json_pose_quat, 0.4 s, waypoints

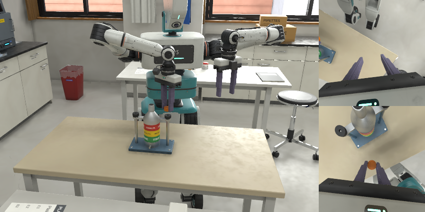R 352 -53 137, 0 0 -100, -79 -62 0, 33. L 349 220 203, 0 0 -100, -42 91 0, 69. Base. Camera 1684 -201 693, -92 8 -38, 8 100 0
{"right": {"position": [0.352, -0.053, 0.137], "rotation": [0.001, -0.899, 0.437, 0.000], "gripper": 0.033}, "left": {"position": [0.349, 0.220, 0.203], "rotation": [0.001, -0.214, 0.977, 0.001], "gripper": 0.069}, "base": [0.000, 0.000, 0.000]}

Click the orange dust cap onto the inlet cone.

{"right": {"position": [0.431, -0.104, 0.231], "rotation": [0.000, -0.909, 0.417, 0.002], "gripper": 0.020}}
